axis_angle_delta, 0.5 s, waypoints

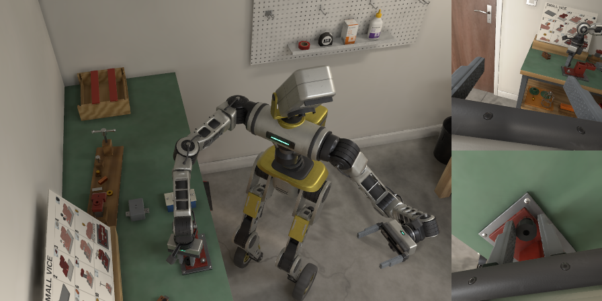R 581 -94 48, 0 0 -100, 33 -94 0, 31. L 326 445 250, 82 -57 -7, -58 -81 -5, 110. Base. Camera 1241 493 1497, -59 -38 -71, -54 84 0

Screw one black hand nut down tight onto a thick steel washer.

right position: -2.4 -0.6 -0.1; rotation: -0.50 -0.59 -0.64 0.4; gripper: 3.1
left position: 0.1 0.0 0.0
base: 0.0 0.0 0.0
